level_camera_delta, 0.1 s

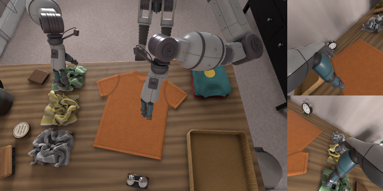R -431 704 456, 0 100 0, -19 0 -98, 119, tips 21 -14 152, 30 130 154, 6 130 155. L -9 651 265, 0 100 0, 25 0 97, 111, tips 22 8 153, 30 -123 155, 6 -124 154. Base. Camera 1641, -5 91 41, 100 6 0

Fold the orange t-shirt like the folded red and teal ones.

R500500500t500500500i500500500 L514508510500514500482t500490500i500509500m500510500 B500500500
